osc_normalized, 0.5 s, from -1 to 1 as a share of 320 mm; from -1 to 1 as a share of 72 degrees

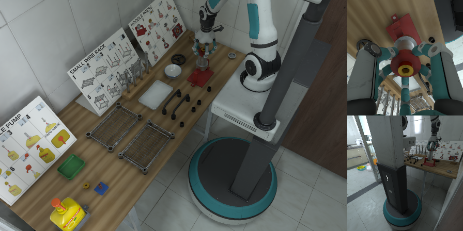R 424 -185 966, 0 0 -100, -12 99 0, 54, tips 0 -34 147, 34 -11 146, 22 29 146, -20 29 146, -32 -11 146. Base. Camera -117 936 2093, 32 -48 -82, -83 -56 1

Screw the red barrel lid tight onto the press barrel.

[-0.003, -0.003, -0.001, -0.004, 0.000, -0.787, 0.51, 0.000, 0.000, 0.000, 0.000, 0.000, 0.000, 0.000, 0.000, 0.000, 0.000, 0.000, 0.000, 0.000, 0.000, 0.000, 0.000, 0.000, 0.000]
